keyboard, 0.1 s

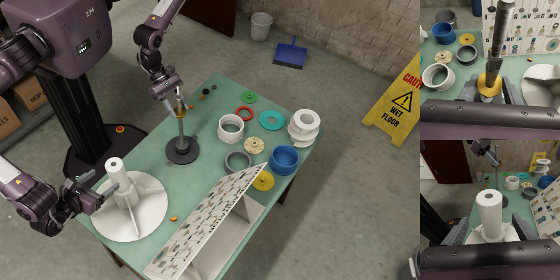R -301 938 512, 43 42 80, 88 0 -48, 81. L -88 958 807, 49 70 -52, -73 0 -68, 44. Base. Camera 1915, 2 82 58, 100 -2 0

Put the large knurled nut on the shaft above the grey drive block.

L> f14 x10
